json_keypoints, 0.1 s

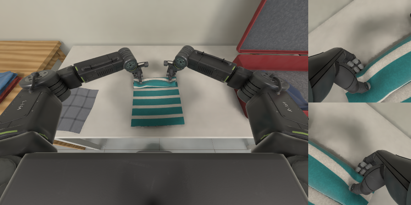R 582 -90 781, -26 16 -95, 96 5 -26, 30, tips 13 16 105, 18 57 106, 3 59 105, -11 59 102, -23 63 92. L 571 80 780, -24 -18 -95, -97 -5 26, 32, tips 12 -13 105, 18 -59 105, 3 -58 105, -11 -58 103, -23 -60 92. Base. Head 0 60. Camera 120 0 1284, 50 0 -87, 0 -100 0
{"right": {"points": [613.7, -109.7, 894.9, 558.3, -91.6, 787.1, 606.1, -88.9, 774.3], "thumb": [12.8, 15.6, 105.0], "index": [17.6, 57.0, 105.6], "middle": [3.3, 58.5, 105.4], "ring": [-10.7, 58.7, 102.1], "little": [-22.9, 63.3, 92.0]}, "left": {"points": [600.3, 102.4, 894.8, 545.8, 79.0, 787.2, 596.5, 81.7, 773.7], "thumb": [12.1, -13.4, 104.7], "index": [17.7, -58.7, 105.1], "middle": [3.4, -58.3, 105.4], "ring": [-10.8, -57.9, 102.5], "little": [-23.2, -60.2, 91.7]}, "base": [0.0, 0.0, 0.000], "head": [0.002, 1.048]}

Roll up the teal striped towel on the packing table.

{"right": {"points": [618.0, -108.9, 892.3, 561.0, -91.4, 786.3, 597.8, -89.4, 774.0], "thumb": [12.8, 21.5, 105.0], "index": [17.6, 51.0, 105.6], "middle": [3.3, 53.5, 105.4], "ring": [-10.7, 53.7, 102.1], "little": [-22.9, 59.3, 92.0]}, "left": {"points": [604.5, 103.2, 892.0, 548.0, 79.2, 786.7, 588.7, 81.2, 773.2], "thumb": [12.1, -19.4, 104.7], "index": [17.7, -54.7, 105.1], "middle": [3.3, -53.3, 105.4], "ring": [-10.9, -51.9, 102.5], "little": [-23.2, -55.2, 91.7]}, "head": [0.000, 1.048]}
